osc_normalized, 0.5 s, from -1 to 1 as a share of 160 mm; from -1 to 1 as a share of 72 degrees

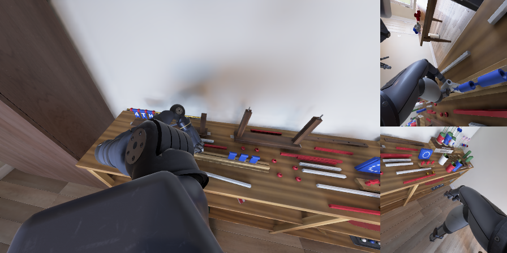R 511 -200 1177, 0 0 -100, 100 0 0, 96, tips 15 -12 123, 21 106 124, 4 106 125, -13 107 122, -28 104 102. L 252 409 939, 58 -10 -81, 27 96 7, 5, tips 15 -32 124, 16 -59 126, 7 -44 66, -10 -40 59, -21 -40 54. Base. Head 70 46. Camera 78 76 1487, 24 65 -72, 94 -34 0

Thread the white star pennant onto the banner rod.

[0.000, 0.000, 0.000, 0.000, 0.000, 0.000, -1.00, 0.000, 0.000, 0.000, 0.000, 0.000, 0.000, 0.000, 0.000, 0.000, 0.000, 0.000, 0.000, 0.000, 0.000, 0.000, -0.038, 0.062, 0.312, -0.005, 0.002, 0.053, 1.00, 0.000, 0.000, 0.000, 0.000, 0.000, 0.000, 0.000, 0.000, 0.000, 0.000, -0.007, -0.006, -0.002, -0.006, -0.006, 0.000, 0.000, 0.000, 0.000, 0.000]
